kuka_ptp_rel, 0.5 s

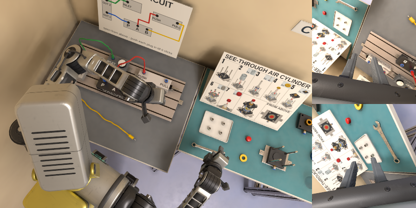R joints -5 29 28 133 -140 90 -78, 410 -380 148, 71 0 -70, -69 18 -70, 33. L joints 92 10 -64 104 -101 99 -64, 402 -64 309, 31 -28 -91, -36 85 -38, 33. Torso joints 464. Base. Camera 128 -172 1182, 28 12 -95, 55 -83 6

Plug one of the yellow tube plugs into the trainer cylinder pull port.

R: PTP_REL {A1 0.37, A2 0.28, A3 -0.03, A4 0.00, A5 0.18, A6 0.39, A7 0.24}
L: PTP_REL {A1 -6.44, A2 12.17, A3 6.35, A4 6.08, A5 13.10, A6 -4.46, A7 17.62}
SET_torso({t1 -2.3})
